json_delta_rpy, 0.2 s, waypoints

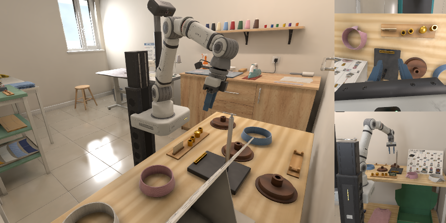R 492 -250 250, -19 -10 -98, -8 99 -9, 38. Base. Camera 774 -897 500, -56 74 -36, 80 59 -3

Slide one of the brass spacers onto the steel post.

{"arm": {"position": {"x": -34.3, "y": 38.4, "z": -31.3}, "rotation": {"roll": -3.1, "pitch": 7.1, "yaw": 7.3}}, "base": {"forward": 0.2, "left": 0.0, "turn_left": 0.0}}
